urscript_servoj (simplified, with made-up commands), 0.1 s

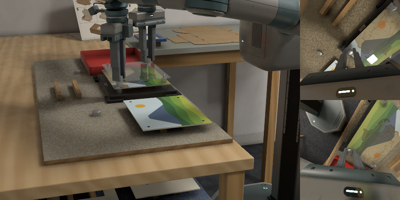R joints 111 30 -101 121 -74 81 -27, 484 -95 85, 0 0 -100, 91 41 0, 23. L joints 105 27 -98 94 103 -88 29, 627 108 84, 0 0 -100, -60 -80 0, 24. Torso joints 580. Base. Camera 882 1459 452, -24 -92 -31, -97 26 -1
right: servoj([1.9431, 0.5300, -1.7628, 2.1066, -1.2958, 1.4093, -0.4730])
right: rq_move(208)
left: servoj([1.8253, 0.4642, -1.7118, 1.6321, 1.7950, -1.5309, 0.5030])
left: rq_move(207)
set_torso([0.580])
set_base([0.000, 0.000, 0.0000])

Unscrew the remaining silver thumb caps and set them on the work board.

right: servoj([1.8957, 0.5369, -1.7035, 2.1038, -1.3128, 1.4610, -1.1082])
right: rq_move(255)
left: servoj([1.8611, 0.4569, -1.7654, 1.6324, 1.8224, -1.4927, 1.1465])
left: rq_move(255)
